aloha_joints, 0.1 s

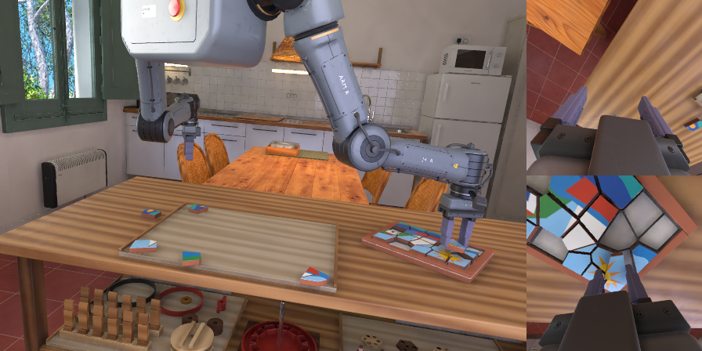R joints 19 14 32 65 -40 -88 -39, 478 -497 65, 0 0 -100, 70 -71 -1, 40. L joints 5 4 35 97 3 -104 -72, 389 495 133, 0 0 -100, -57 -82 0, 94. Torso joints 595. Base. Camera -558 -682 423, 75 62 -23, 65 -76 7
[0.093, 0.073, 0.603, 1.696, 0.044, -1.817, -1.251, 1.00, 0.327, 0.242, 0.559, 1.132, -0.695, -1.533, -0.684, 0.42, 0.595, 0.000, 0.000, 0.000]

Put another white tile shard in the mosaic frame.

[0.093, 0.074, 0.604, 1.696, 0.044, -1.817, -1.252, 1.00, 0.361, 0.300, 0.536, 1.036, -0.726, -1.482, -0.761, 0.39, 0.595, 0.000, 0.000, 0.000]
